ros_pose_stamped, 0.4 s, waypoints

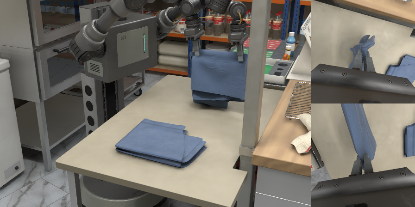R 480 69 1082, 17 6 -98, 30 -96 0, 7. L 669 129 1081, 14 5 -99, 30 -95 0, 7. Base. Camera 1582 -1404 1628, -62 67 -40, 74 68 -1
right_pose: {position: {x: 0.4796, y: 0.0688, z: 1.0823}, orientation: {x: -0.985, y: -0.149, z: -0.089, w: 0.015}}
right_gripper: {position: 0.0074}
left_pose: {position: {x: 0.6685, y: 0.1293, z: 1.0815}, orientation: {x: -0.986, y: -0.151, z: -0.074, w: 0.012}}
left_gripper: {position: 0.0069}
base: {forward: 0.0000, left: 0.0000, turn_left: 0.000}

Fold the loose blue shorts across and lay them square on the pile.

right_pose: {position: {x: 0.4668, y: 0.0575, z: 1.1025}, orientation: {x: -0.985, y: -0.149, z: -0.087, w: 0.014}}
right_gripper: {position: 0.0045}
left_pose: {position: {x: 0.6568, y: 0.1177, z: 1.1021}, orientation: {x: -0.986, y: -0.151, z: -0.073, w: 0.011}}
left_gripper: {position: 0.0046}
